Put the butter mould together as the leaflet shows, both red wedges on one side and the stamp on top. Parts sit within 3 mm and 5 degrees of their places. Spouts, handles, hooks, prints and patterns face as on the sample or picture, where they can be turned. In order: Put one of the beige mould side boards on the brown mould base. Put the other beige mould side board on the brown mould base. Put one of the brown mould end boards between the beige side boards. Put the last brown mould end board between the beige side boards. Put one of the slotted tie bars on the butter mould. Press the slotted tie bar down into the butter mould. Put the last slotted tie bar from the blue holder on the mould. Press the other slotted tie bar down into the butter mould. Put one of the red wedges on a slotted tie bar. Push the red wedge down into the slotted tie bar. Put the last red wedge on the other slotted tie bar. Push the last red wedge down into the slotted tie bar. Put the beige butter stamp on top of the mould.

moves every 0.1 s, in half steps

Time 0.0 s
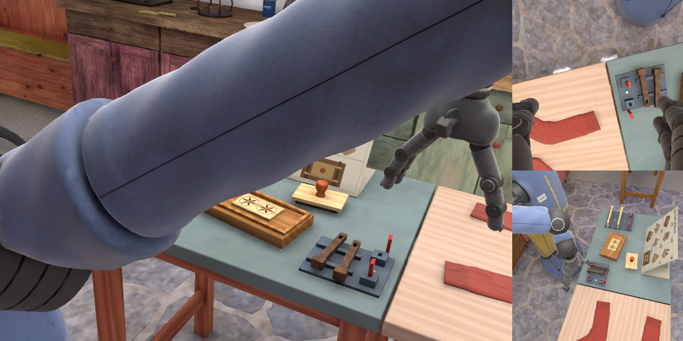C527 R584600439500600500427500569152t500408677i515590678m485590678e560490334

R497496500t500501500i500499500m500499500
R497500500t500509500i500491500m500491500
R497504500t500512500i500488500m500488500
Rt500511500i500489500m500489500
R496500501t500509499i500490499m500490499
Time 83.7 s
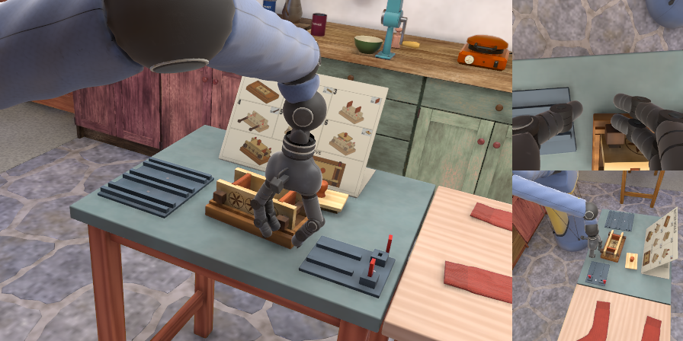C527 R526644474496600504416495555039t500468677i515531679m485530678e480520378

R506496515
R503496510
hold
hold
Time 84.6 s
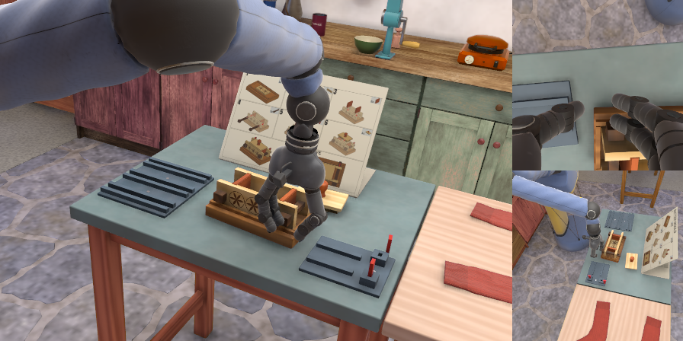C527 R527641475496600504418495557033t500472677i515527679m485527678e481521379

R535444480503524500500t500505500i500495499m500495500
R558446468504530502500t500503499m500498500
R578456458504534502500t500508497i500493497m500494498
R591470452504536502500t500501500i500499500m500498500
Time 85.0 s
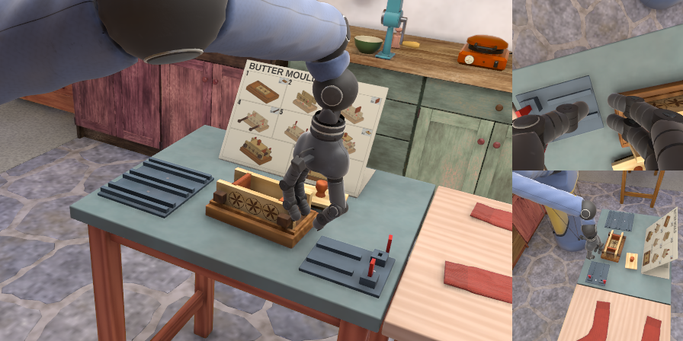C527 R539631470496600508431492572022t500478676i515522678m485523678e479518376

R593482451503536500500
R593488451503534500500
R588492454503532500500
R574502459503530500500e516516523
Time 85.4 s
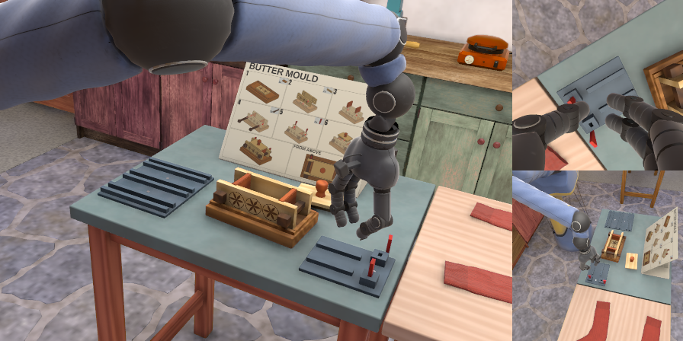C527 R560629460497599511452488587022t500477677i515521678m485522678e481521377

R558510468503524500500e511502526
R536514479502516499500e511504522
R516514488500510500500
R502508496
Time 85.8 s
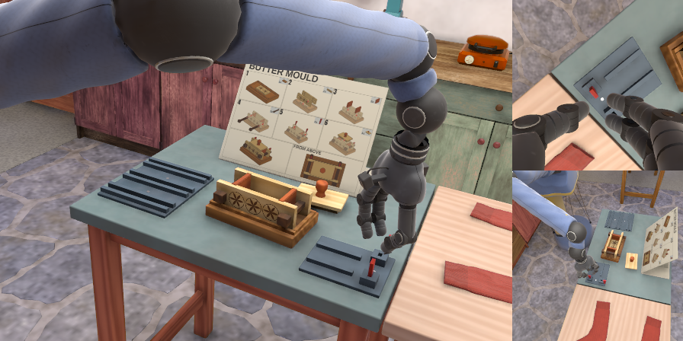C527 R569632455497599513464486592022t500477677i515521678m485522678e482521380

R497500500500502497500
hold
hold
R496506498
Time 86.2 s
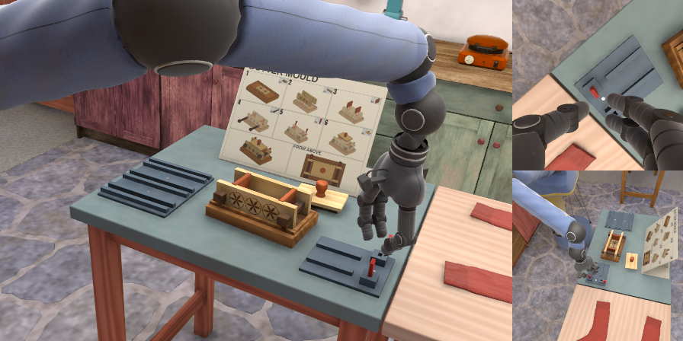C527 R569632455498599513465487593022t500477677i515521678m485522678e482521380

R498518497500498500500
R498532497
R499540498500498500500
R497538500
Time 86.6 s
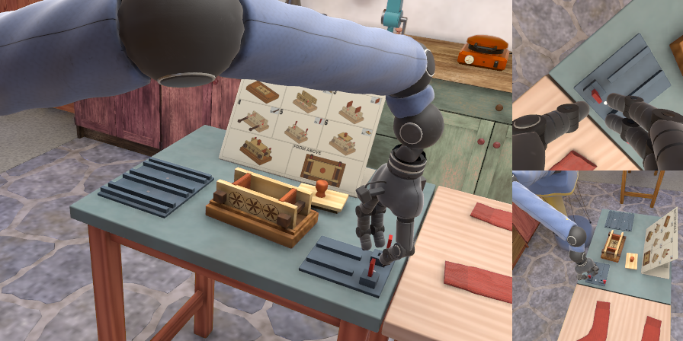C527 R569639455497599513464487592022t500477677i515521678m485522678e483525380

R496530498
R496520498
R496510498
R497502500
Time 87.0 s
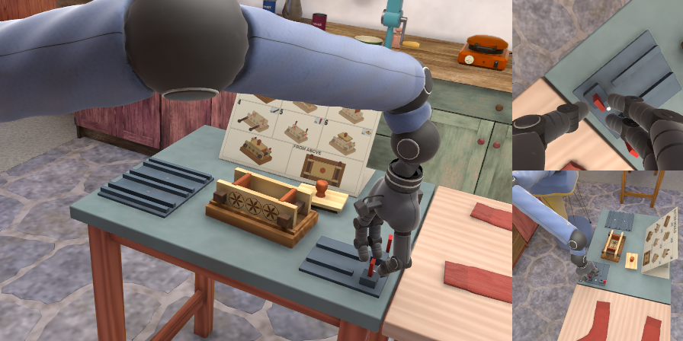C527 R569645454497599513464487592022t500477677i515521678m485522678e484527380

hold
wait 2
Rt500505500i500495500m500495500
hold
Rt500505500i500495500m500495500
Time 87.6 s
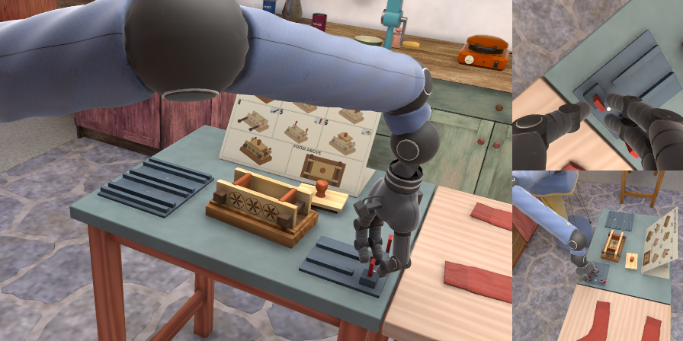C527 R569645454497599513464487592018t500479677i515520678m485520678e484528380

Rt500505500i500495500m500495500
Rt500505500i500495500m500495500
Rt500505500i500495500m500495500
Rt500505500i500495500m500495500
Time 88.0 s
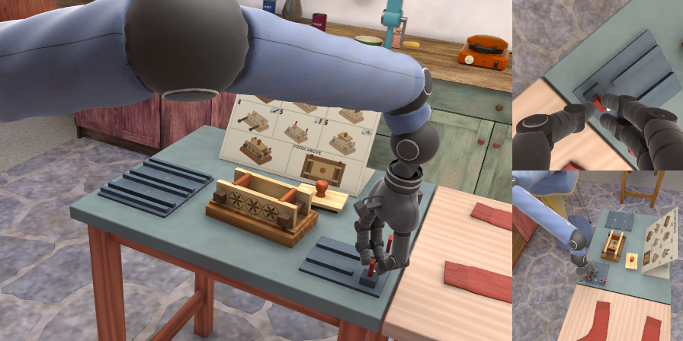C527 R569645454497599513464487592006t500486677i515514678m485514678e484528380

Rt500505500i500495500m500495500
Rt500502500i500498500m500498500
Rt500504498i500497498m500498498
Rt500507496i500493496m500495497
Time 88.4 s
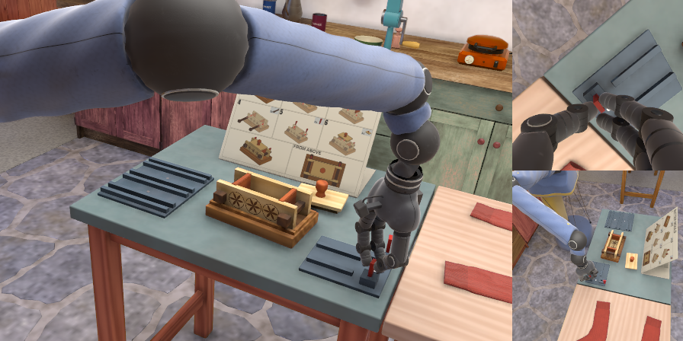C527 R569645454497599513464487592000t500489677i515511679m485509678e484528380

Rt500510494i500491495m500493496
Rt500509496i500491496
R497490500t500514493i500486494m500492496
R497478500t500519490i500481492m500488495
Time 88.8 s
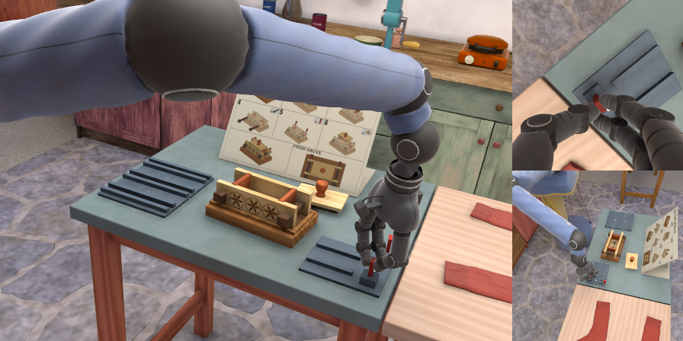C527 R569645455497599513464487592000t500492675i515511677m485505675e484527380

R494458502i500481491
R492438506t500519490i500480491m500489495
R486426522498500501500m500489495
R475426550497500502500
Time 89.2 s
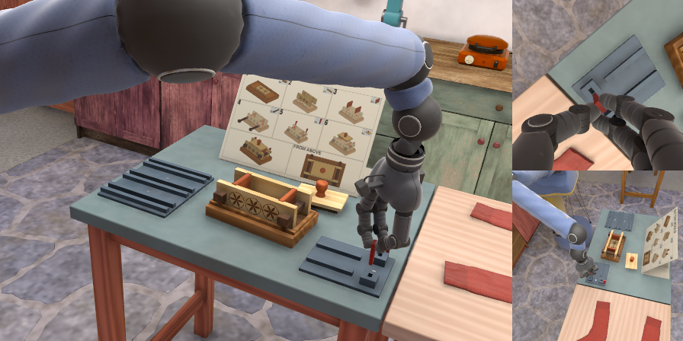C527 R568635456498599513464487592000t500493675i515510677m485503675e482522381

R465438575497502502500i500480491
R457456588497502502500e512486558
R453472593497502502500
R453480596497502502500
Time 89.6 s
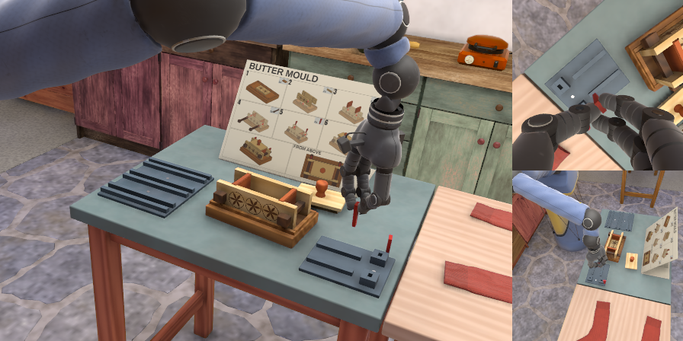C527 R560624474496599510465489593000t500493675i515510678m485502675e484517390

R454482597497502502500
R454482597497502502500e510480579
R455484594497502502500e498460586
R455488592e494460588
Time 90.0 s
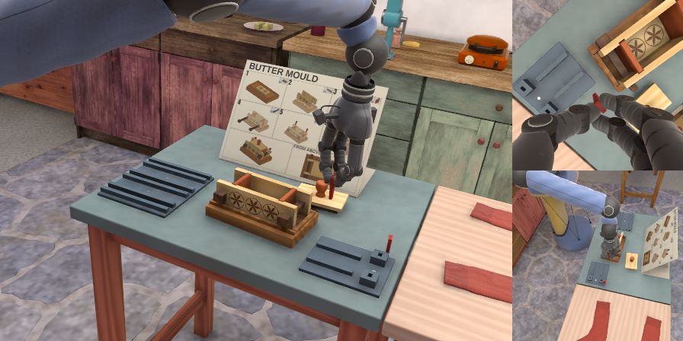C527 R552621493495600507466492594000t500493675i515510678m485502675e484511406

R456494583500500503500
R466502569500502503500
R478510548
R486516525
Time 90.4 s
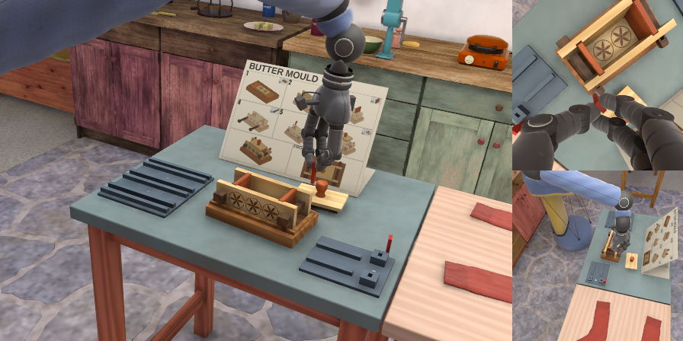C527 R544622510493600504468494594000t500493675i515510678m485502675e484507419

R491512509
hold
hold
hold
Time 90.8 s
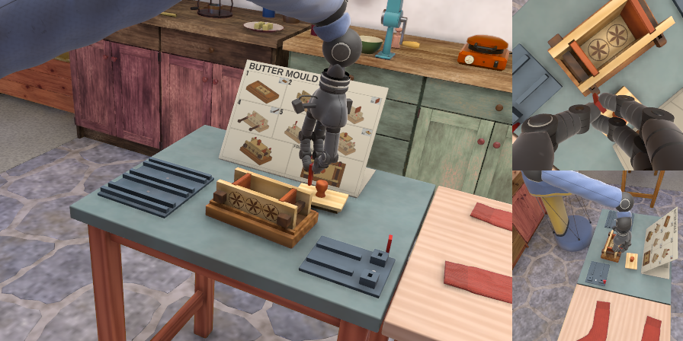C527 R543624512493600505468493594000t500493675i515510678m485502675e484508420

R497506492504504502500i500479490
R495514486509508506500
R494520485
R492520489
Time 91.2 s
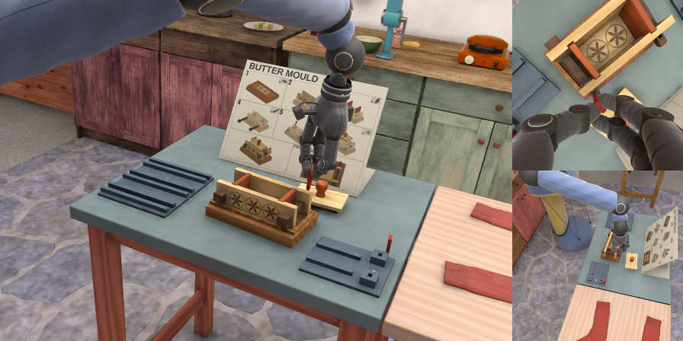C527 R543628510491599510471488595000t500493675i515510677m485502675e486513414

R492516496
R493512497
R498508497
R498504497
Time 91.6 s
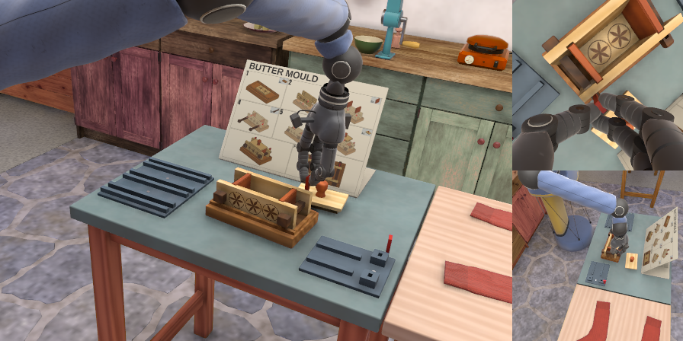C527 R542631510491599509471488595000t500493675i515510677m485502675e487515413

R498502497
R496502498
R497504500
R497508500
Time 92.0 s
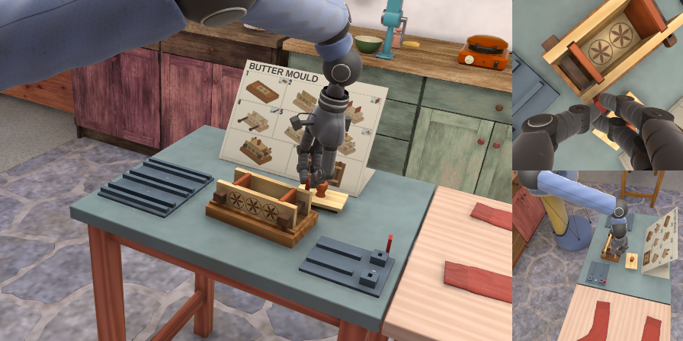C527 R542632509491599509471488595000t500493675i515510677m485502675e487516413

hold
hold
hold
R497498500500488500500t500509496i500489496m500494498
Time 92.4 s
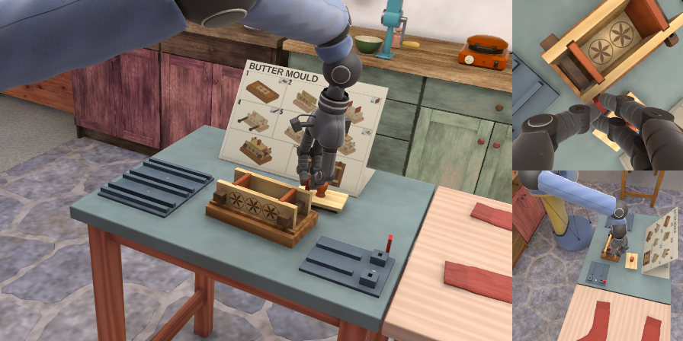C527 R542633509491599509471488595000t500493675i515510677m485502675e487516413

R497496500500478500500t500499500i500499500m500499500
R497494500500482500500t500499500i500501500m500501500
R497496500500490500500t500498500i500503500m500503500
R497494500t500497499i500504499m500504499
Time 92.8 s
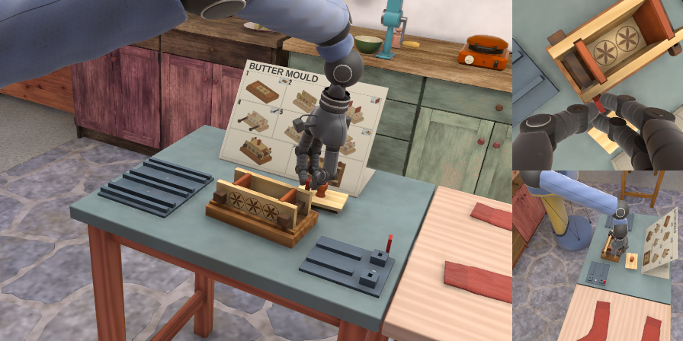C527 R542633510489599508460488591000t500490675i515512678m485504675e487514416

R496490498t500491500i500508500m500511501
R496482498t500482501i500517500m500520502
R496474498500502500500t500483501i500514500m500520502
R498468497497512500500i500509500m500515502
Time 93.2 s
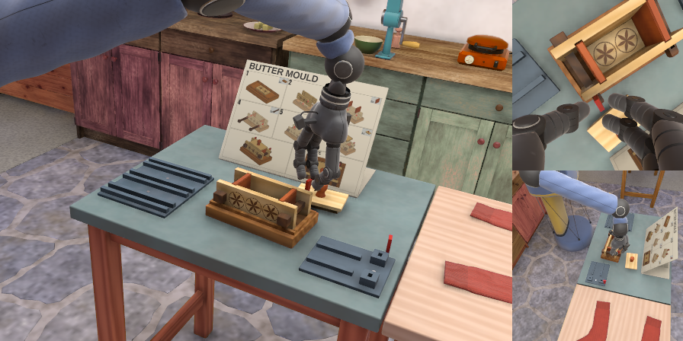C527 R542630509489599508460488591026t500475676i515526678m485521677e486513415

R498468494494524499500
R497476490492540499500t500498501
R496486484489552498500
R496492478486560498500
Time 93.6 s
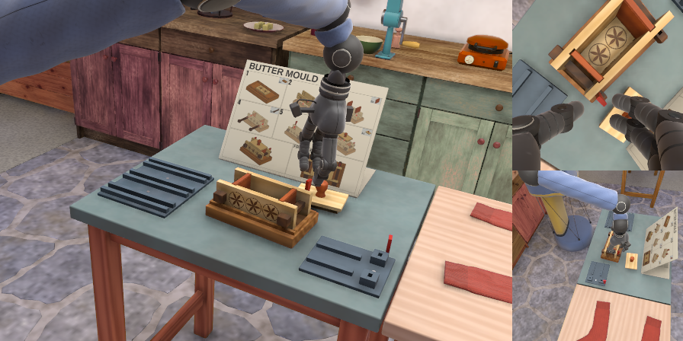C527 R542626507492600505486494599036t500470677i515528678m485528678e486512414

R496494478486560495500e494484516
R496496481488558494500e493480517
R496492481489556495500e493482517
R496496481492548496500e494484519
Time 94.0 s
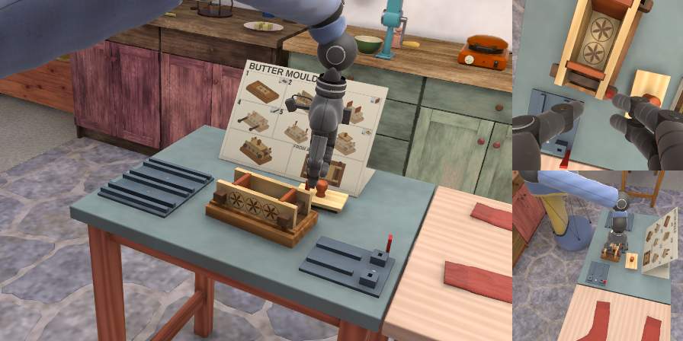C527 R542625503496600499529502596036t500470677i515528678m485528678e484509415

R498498484492540496500e494490516
R497496490495528496500e501502512
R497498492496516498500
R498496497499508498500
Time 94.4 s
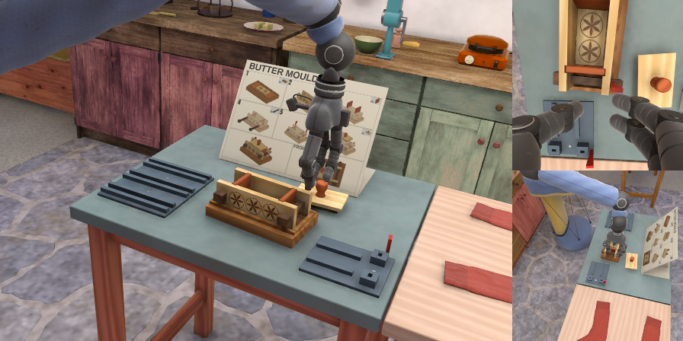C527 R542626501498600496549505587036t500470677i515528678m485528678e483507417

hold
hold
R489500498
R482504498500498500500
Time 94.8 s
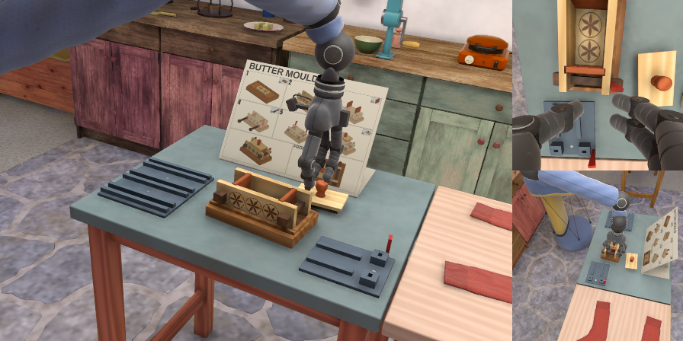C527 R541626501498600495551505586036t500470677i515528678m485528678e483507416

R483504500
R488502501
R493504500
R494506499
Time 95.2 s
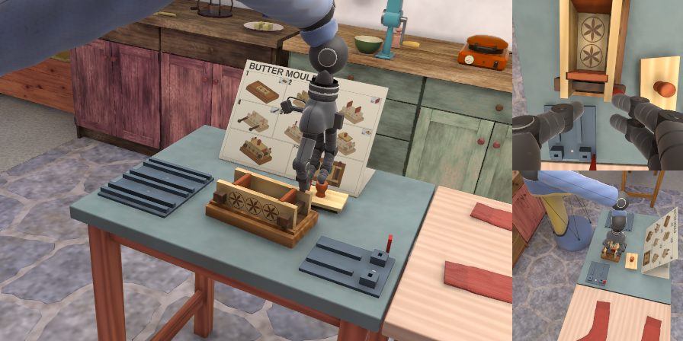C527 R539627501498600495550505586036t500470677i515528678m485528678e483508415

R496506498
R496508498
R496510498
R496512498i500502502
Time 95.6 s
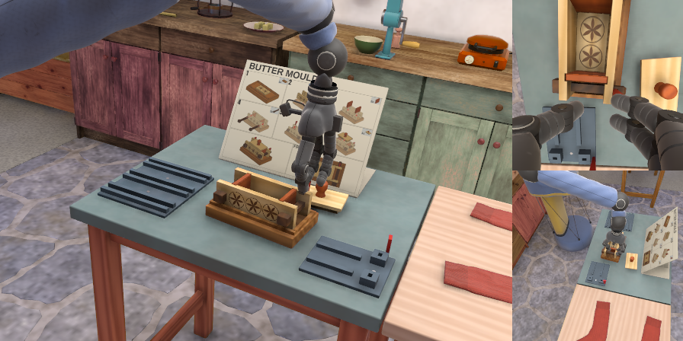C527 R539629501498600496550504586035t500470677i515527677m485528678e484509415

R498512497i500503502
R496512495
R495508496i500504502
hold
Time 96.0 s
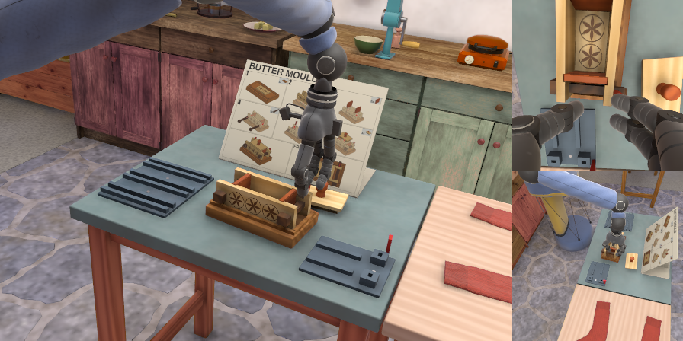C527 R539631501498600496550504586035t500470677i515527678m485528678e485510415

hold
Ri500504502
hold
R498504497
R499504498
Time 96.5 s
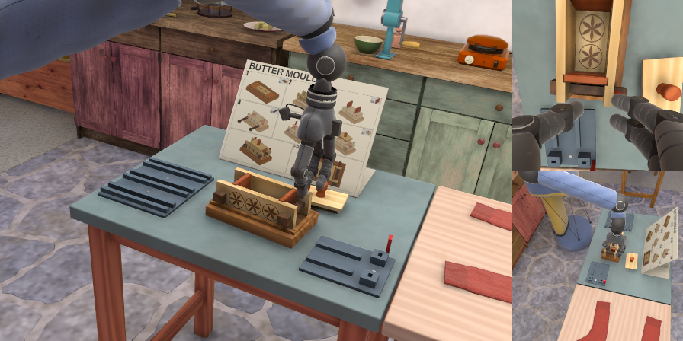C527 R539631501498600496550504586036t500470677i515528678m485528678e485510415

hold
R496502498i500505501
hold
hold
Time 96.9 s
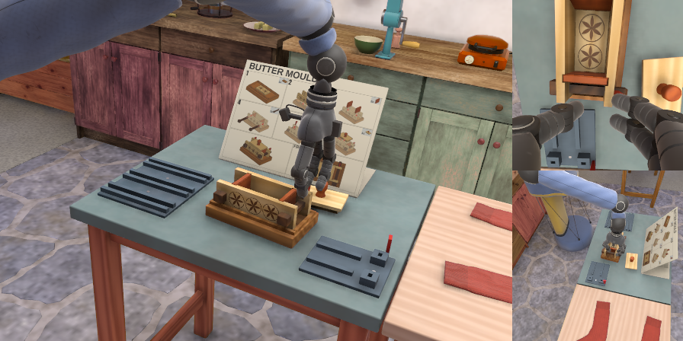C527 R539631501498600496550504586036t500470677i515528678m485528678e485510415

R496498498t500505500i500498501m500496500
R498494497t500506499i500496500m500495500
R499484498t500506500i500495500
R504474495500498500500t500501500i500498500m500500501
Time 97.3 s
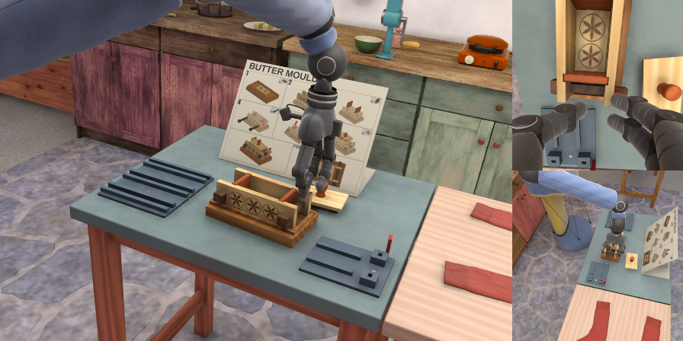C527 R539631501498600496550505586027t500475677i515526678m485524678e484510415

R523462484503484500500t500506498i500495499m500496499
R547460469507466503500t500501500i500497500m500498500
R570472457510452503500t500506498i500495498m500495498
R587490447511442502500t500498501i500501500m500501500
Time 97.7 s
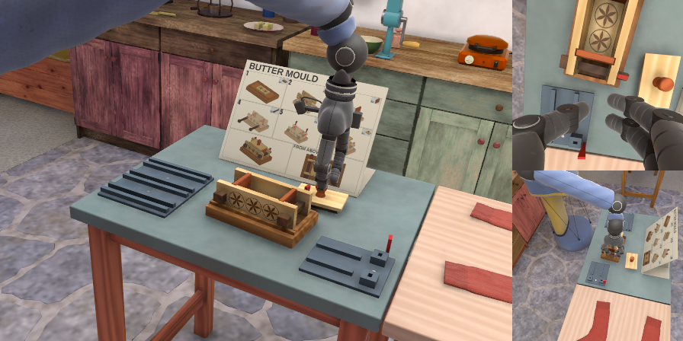C527 R548624496497600499530501595021t500478676i515522678m485521678e483507413

R592502443512440499500t500499501i500500501m500500501e504506502
R594506442512438496500i500501501m500501501e506508508
R591508445514440495500e511516515
R586514448514442495500
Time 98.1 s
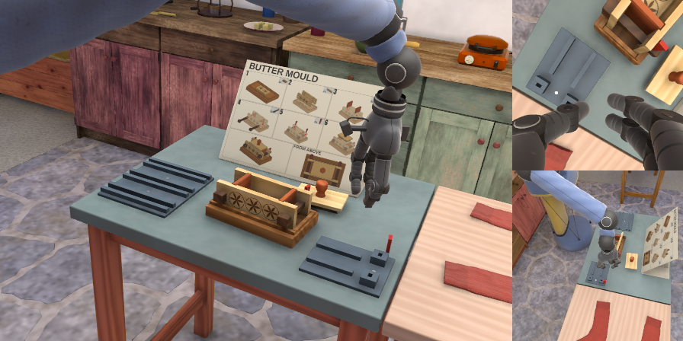C527 R569626484496600507486492599022t500477677i515522678m485522678e483507413

R572520453511450495500
R555522463508460494500
R534520478506472495500
R515516489504482495500
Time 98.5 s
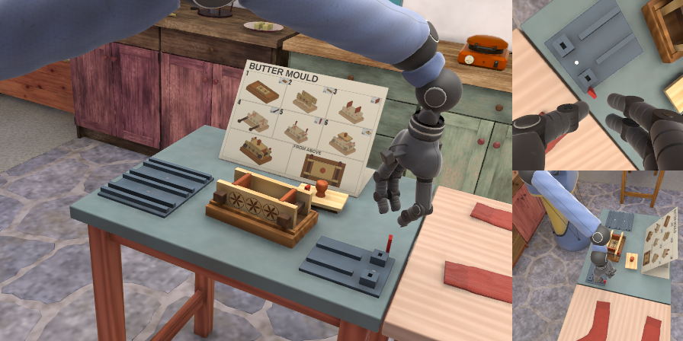C527 R582631477495599512457487589022t500477677i515522678m485522678e485512415

R502508496502490496500
hold
hold
R496506498500500500500
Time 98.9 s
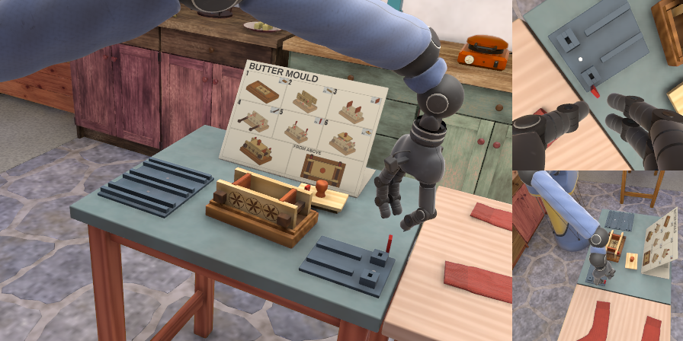C527 R582632476496599513453487587022t500477677i515522678m485522678e486512415

R496518498500498500500
R496532498500496500500
R497540500500494500500
R497540500
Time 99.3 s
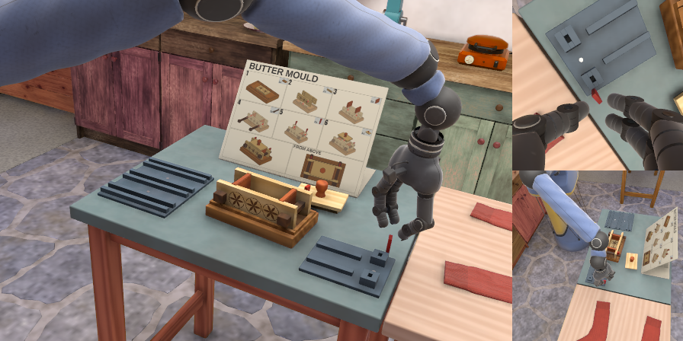C527 R582639476495599513450487586022t500477677i515522678m485522678e487516415

R496530498
R496518498
R494510499
hold
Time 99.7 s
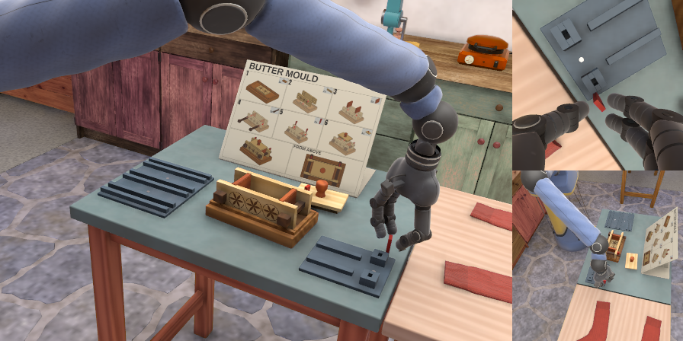C527 R582645476495599513450487585022t500477677i515522678m485522678e489519415

hold
hold
Rt500506500i500495500m500495500
hold
Rt500506500i500495500m500495500
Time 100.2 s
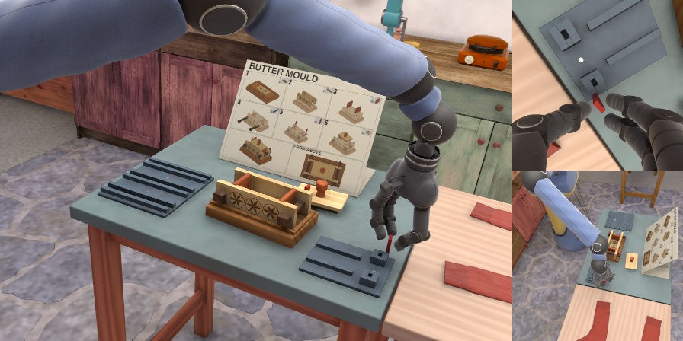C527 R582645476495599513450487585015t500481677i515519678m485519678e489519415

Rt500506500i500495500m500495500
Rt500506500i500495500m500495500
Rt500506500i500495500m500495500
Rt500506500i500495500m500494500
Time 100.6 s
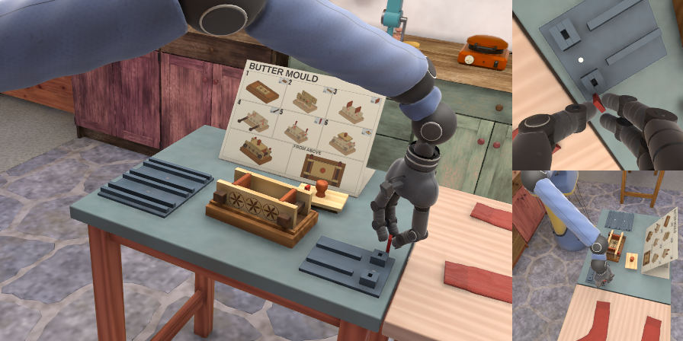C527 R582645476495599513450487585003t500488677i515513678m485513678e489519415

Ri500495500m500494500
Rt500501500i500499500m500498500
Rt500504498i500496498m500498499
Rt500509495i500493496m500496497
